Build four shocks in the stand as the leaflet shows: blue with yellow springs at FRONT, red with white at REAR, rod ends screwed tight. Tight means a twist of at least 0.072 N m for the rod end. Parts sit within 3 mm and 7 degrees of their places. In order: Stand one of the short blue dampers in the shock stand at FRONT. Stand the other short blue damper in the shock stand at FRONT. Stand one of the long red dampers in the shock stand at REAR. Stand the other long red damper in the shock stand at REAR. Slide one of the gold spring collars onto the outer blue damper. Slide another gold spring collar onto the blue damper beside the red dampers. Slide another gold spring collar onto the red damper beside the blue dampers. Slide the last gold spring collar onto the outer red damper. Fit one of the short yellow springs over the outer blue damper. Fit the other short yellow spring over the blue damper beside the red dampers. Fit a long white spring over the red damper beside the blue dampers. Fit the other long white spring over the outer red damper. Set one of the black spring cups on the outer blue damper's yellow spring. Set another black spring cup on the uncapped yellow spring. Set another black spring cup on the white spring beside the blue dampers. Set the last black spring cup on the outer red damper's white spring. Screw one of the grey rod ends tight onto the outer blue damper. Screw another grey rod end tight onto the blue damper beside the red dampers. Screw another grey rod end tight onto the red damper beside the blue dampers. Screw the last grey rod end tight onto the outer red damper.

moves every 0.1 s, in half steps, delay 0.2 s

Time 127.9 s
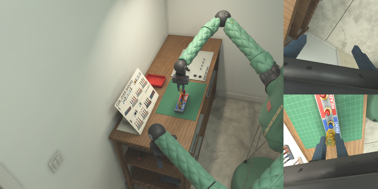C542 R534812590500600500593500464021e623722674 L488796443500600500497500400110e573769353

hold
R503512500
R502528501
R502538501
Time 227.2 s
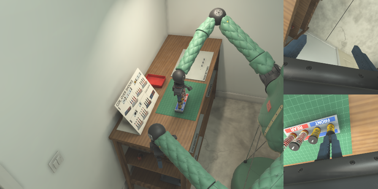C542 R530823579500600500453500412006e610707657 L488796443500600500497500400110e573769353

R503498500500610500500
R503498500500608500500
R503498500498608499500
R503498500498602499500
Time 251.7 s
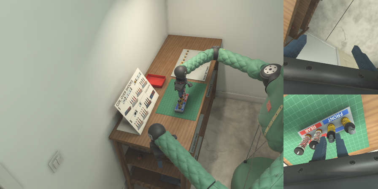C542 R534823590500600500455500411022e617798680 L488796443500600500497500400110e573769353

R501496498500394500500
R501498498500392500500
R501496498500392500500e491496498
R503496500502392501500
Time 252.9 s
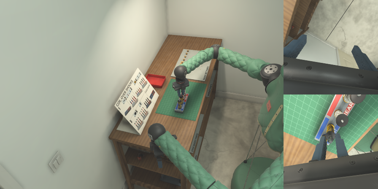C542 R534823590500600500589500545022e617795680 L488796443500600500497500400110e573769353

R501496498499392502500e493498496
R501496498499390502500
R501496498500390500500
R503498497500392500500
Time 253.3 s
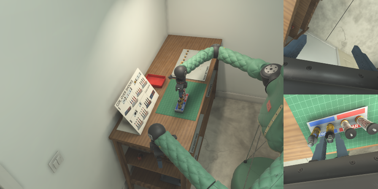C542 R534823590500600500527500596022e618794681 L488796443500600500497500400110e573769353

R503498497500390500500
R501496498502416501500e490496497
R501496498500462500500
R501496498500490500500
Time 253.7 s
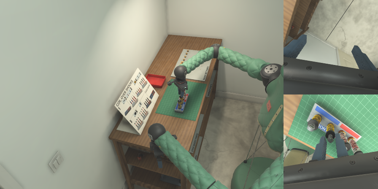C542 R534823590500600500449500586022e618794681 L488796443500600500497500400110e573769353

hold
R504496498499500502478
R504496498
R501496498500502500500
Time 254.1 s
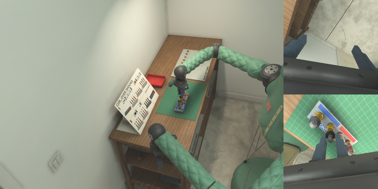C542 R534823590500600500440500580022e617793681 L488796443500600500497500400110e573769353

R501498498
hold
hold
hold
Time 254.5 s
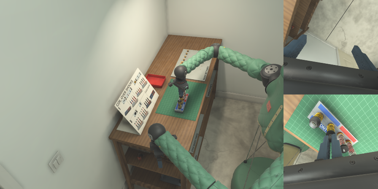C542 R534823590500600500441500581006e618793681 L488796443500600500497500400110e573769353

hold
R501498498500546500500
R501498498500592500500
R501498498500608500500
R503498500500608500500
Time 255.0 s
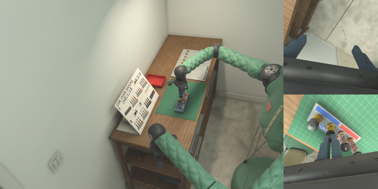C542 R534823590500600500462500593006e618793681 L488796443500600500497500400110e573769353

R503498500500610500500
R501498498501608498500e488504492
R501498498501608498500
R501498498502610501500
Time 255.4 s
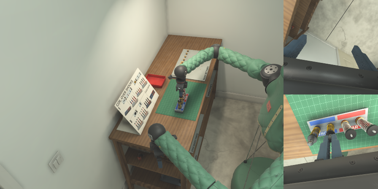C542 R534823590500600499543501590006e618795681 L488796443500600500497500400110e573769353

R503498500502608501500
R503498500500608500500
R501498498500610500500e490506494
R501498498501608498500
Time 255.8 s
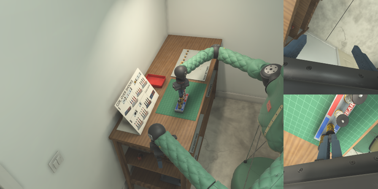C542 R534823590500600500596500529006e618795681 L488796443500600500497500400110e573769353

R503498500501610498500
R503498500500610500500
R503498500500610500500
R503498500501610498500e490506494
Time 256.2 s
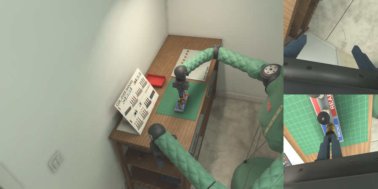C542 R534823590500600500586500449006e617796680 L488796443500600500497500400110e573769353

R503498500501610498500
R503498500500608500500
R503498500500608500500
R503498500501610498500
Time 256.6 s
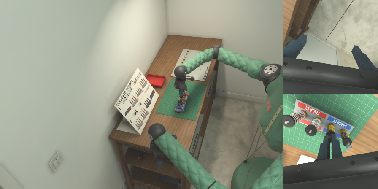C542 R534823590500600500519500402006e617797680 L488796443500600500497500400110e573769353

R501498498501608498500e487508491
R501498498500608500500
R504498498500606500500
R504498498500610500500e491506495
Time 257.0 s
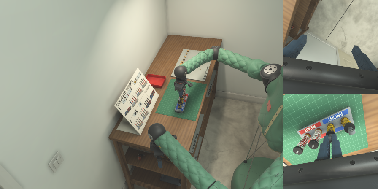C542 R534823590500600500448500415006e617798680 L488796443500600500497500400110e573769353

R503498500500610500500
R501498498498608499500
R501498498500608500500
R503498500500602500500
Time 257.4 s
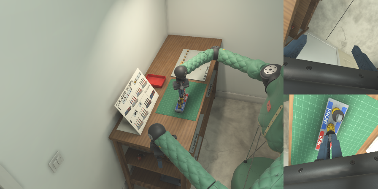C542 R534823590500600500400500490006e617798680 L488796443500600500497500400110e573769353

R504498498500560500500
R503498497500522500500
hold
hold
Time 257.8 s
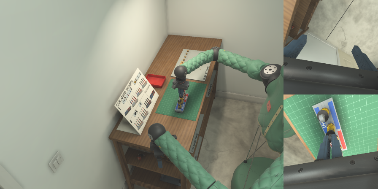C542 R534823590500600500412500548006e617800679 L488796443500600500497500400110e573769353

R501498498500498500516
hold
hold
hold
R501496498500492500500
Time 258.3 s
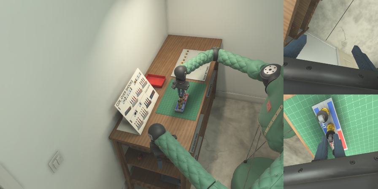C542 R534823590500600500412500548022e617800679 L488796443500600500497500400110e573769353

R503494500500454500500
R504496498500412500500e493496496
R503496497500396500500
R501496498500390500500
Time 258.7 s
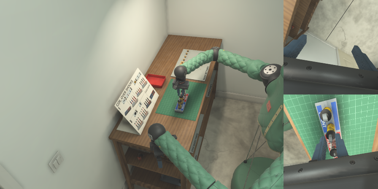C542 R534823590500600500403500526022e617800679 L488796443500600500497500400110e573769353

R501498498500392500500
R501498498500392500500
R503498500500392500500e493496496
R503496500500390500500
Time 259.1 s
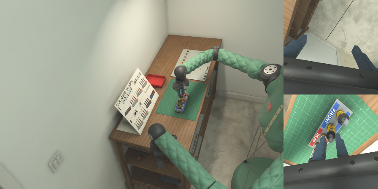C542 R534823590500600500416500446022e617799680 L488796443500600500497500400110e573769353

R501496498499392502500
R501496498499390502500
R501496498502392501500
R501496498502392501500e490494497
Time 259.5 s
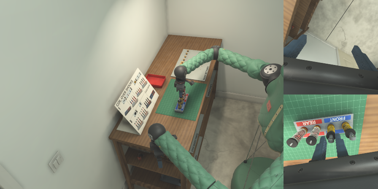C542 R534823590500600499484499401022e618798680 L489796443500600500497500400110e573769353

R501496498500390500500
R503496500500392500500
R504498498500390500500
R503498497502390501500
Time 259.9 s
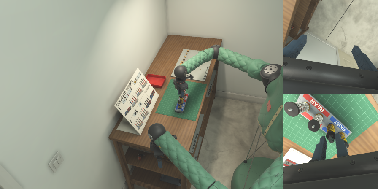C542 R534823590500600500562500422022e618796680 L488796443500600500497500400110e573769353

R501496498502390501500
R501496498500392500500e490498494
R501496498500392500500
R501496498500390500500
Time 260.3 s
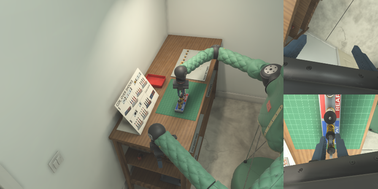C542 R534823590500600500600500494022e618796680 L488796443500600500497500400110e573769353

R504498498500392500500
R504498498500392500500
R501496498502392501500e491494498
R501496498502392501500
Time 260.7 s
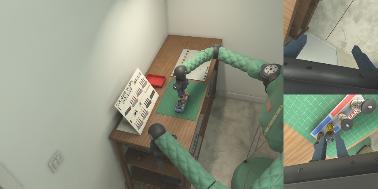C542 R534823590500600500571500570022e618795680 L488796443500600500497500400110e573769353

R501496498500390500500
R503496497498390499500
R501496498500390500500
R501496498499398502500
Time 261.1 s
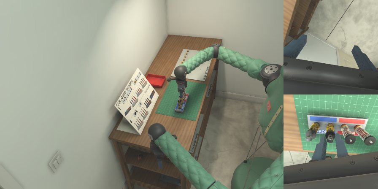C542 R534823590500600500496500600022e618794681 L488796443500600500497500400110e573769353

R503498497499438502500
R503498500500480500500
hold
R501496498500500500478
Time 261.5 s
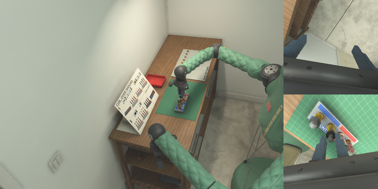C542 R534823590500600500441500581022e618794681 L488796443500600500497500400110e573769353

hold
hold
hold
hold
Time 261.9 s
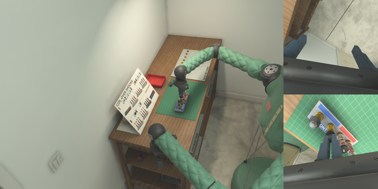C542 R534823590500600500440500580006e618794681 L488796443500600500497500400110e573769353

hold
R503496497500546500500e491500495
R503496497500592500500
R501496498500606500500
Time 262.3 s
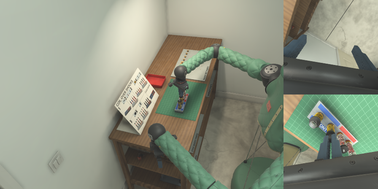C542 R534823590500600500445500583006e618794681 L488796443500600500497500400110e573769353

R501498498500608500500
R503498500500606500500
R503496500500606500500e491502495
R501496498500608500500
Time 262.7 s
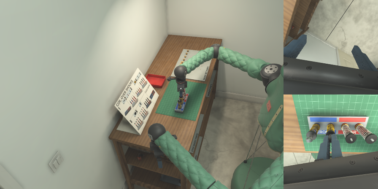C542 R534823590500600499522500597006e618794681 L488796443500600500497500400110e573769353

R501496498501610498500
R501498498501608498500
R501498498502606501500
R503496500502608501500
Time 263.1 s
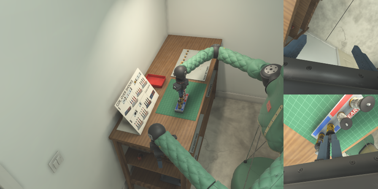C542 R534823590500600499587500549006e618795681 L488796443500600500497500400110e573769353

R503496500500608500500e491508492
R503496500500608500500
R503496500501608498500
R503498500501610498500e487508491
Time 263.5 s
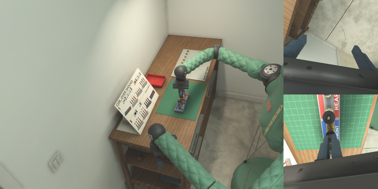C542 R534823590500600499595500470006e618796680 L488796443500600500497500400110e573769353

R501498498501610498500
R503496500501608498500
R503496500501608498500
R503496500501608498500e488506492
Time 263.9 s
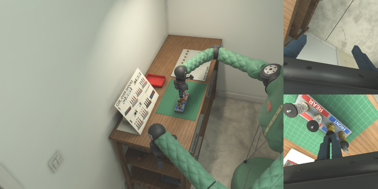C542 R534823590500600499551500414006e618797680 L488796443500600500497500400110e573769353

R503496500501608498500
R503496500500606500500
R503496500500608500500
R503496500501608498500e488508492
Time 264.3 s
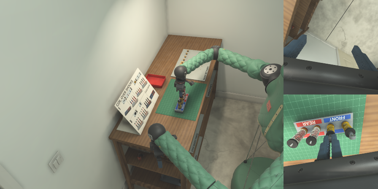C542 R534823590500600500462500407006e617798680 L488796443500600500497500400110e573769353

R504496498501608498500
R503498497500608500500
R501498498500610500500e490506494
R503498500500608500500
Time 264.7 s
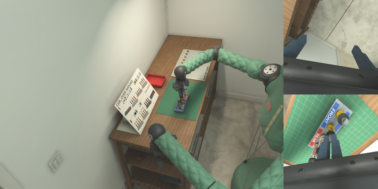C542 R534823590500600500406500465006e617799680 L488796443500600500497500400110e573769353

R503498500500602500500
R501496498500564500500
hold
R501496498500504500500
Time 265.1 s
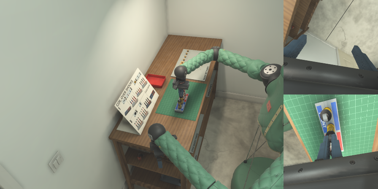C542 R534823590500600500406500534006e617799680 L488796443500600500497500400110e573769353

hold
R503496500500502500524
hold
hold
hold
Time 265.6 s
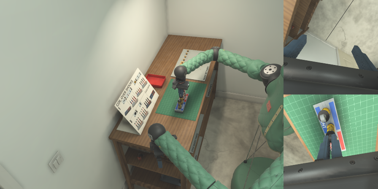C542 R534823590500600500409500542006e617800679 L488796443500600500497500400110e573769353

R503498497
hold
hold
R501496498
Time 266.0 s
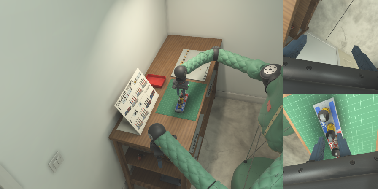C542 R534823590500600500410500543030e617800680 L488796443500600500497500400110e573769353

hold
R503494500
R504478501502498501500
R506462505502494501500
R513460522500482500500
R523466541500470500500
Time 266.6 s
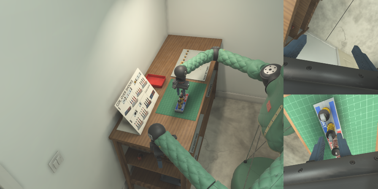C542 R534821590500600500409500542030e617799680 L488796443500600500497500400110e573769353

R528478550500464500500
R528490550500464500500
R529498549500464500500
R528502550500462500500
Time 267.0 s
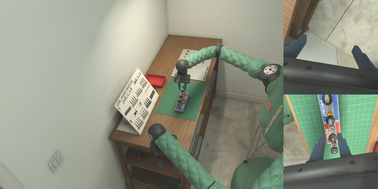C542 R537815597500600500404500527030e624795684 L488796443500600500497500400110e573769353

R528504550501462498500
R528504550501464498500
R528504550500464500500
R528502550500462500500
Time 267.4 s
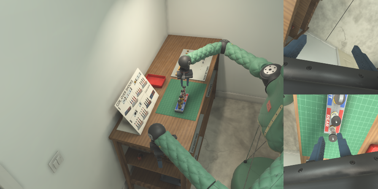C542 R544816609500600500400500495030e637791689 L489796443500600500497500400110e573769353

R529502549500462500500
R529504549500464500500
R527504549500464500500
R527502549500464500500
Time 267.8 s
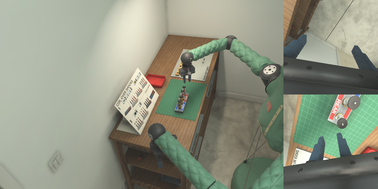C542 R549817619500600500405500470030e650786694 L489796443500600500497500400110e573769353

R529504549502464501500
R529504549502462501500
R528502550500462500500
R528502550500464500500
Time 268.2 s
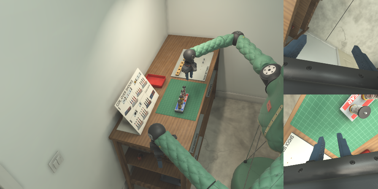C542 R555819632500600500418500442030e664779697 L488796443500600500497500400110e573769353

R528504550500464500500
R528504550500462500500
R527504549500464500500
R527502549502464501500
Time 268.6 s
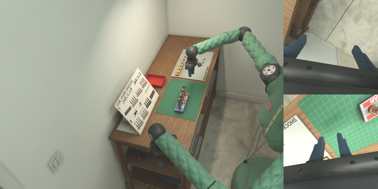C542 R561820644500600500438500421030e676772698 L489796443500600500497500400110e573769353

R529502549502464501500
R531502550501462498500
R528504550501462498500
R527504549500462500500e528490498
